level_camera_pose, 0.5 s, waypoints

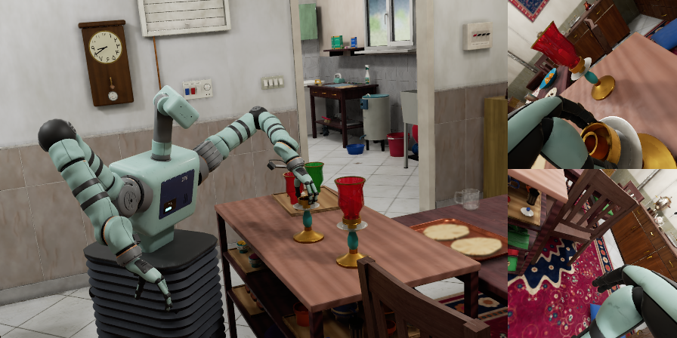R -308 599 1210, -8 100 6, 88 9 -46, 81, tips 13 -10 103, 18 89 104, 3 90 105. L 133 539 1764, 0 100 0, -61 0 79, 48, tips 12 -7 104, 19 -66 105, 4 -69 105. Base. Camera 683, -2 23 97, 100 9 0
R423650552492600506588509454081t500500500i500500500m500500500 L533635691500600500439500579048t500500500i500500500m500500500 B500500500

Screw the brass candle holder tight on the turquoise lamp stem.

R423650552493600505589508454081 L534635692500600500433500574051t500501500i500498500m500498500
